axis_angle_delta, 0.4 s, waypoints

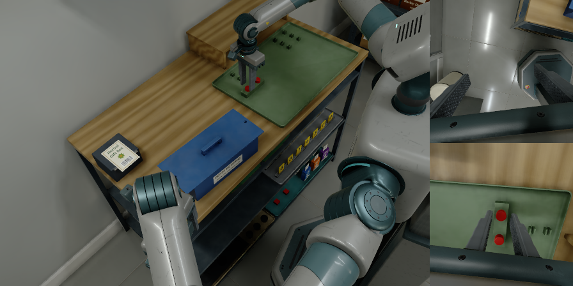R 574 -300 55, 0 0 -100, 94 -34 0, 35. L 391 449 272, 0 0 -100, 9 -100 0, 128. Base. Camera 116 669 1087, 34 -51 -79, -88 -47 -8

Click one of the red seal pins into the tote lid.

right position: -0.1 -0.1 -1.6; rotation: -0.88 -0.45 -0.17 0.1
left position: 0.0 0.0 0.0
base: 0.0 0.0 0.0
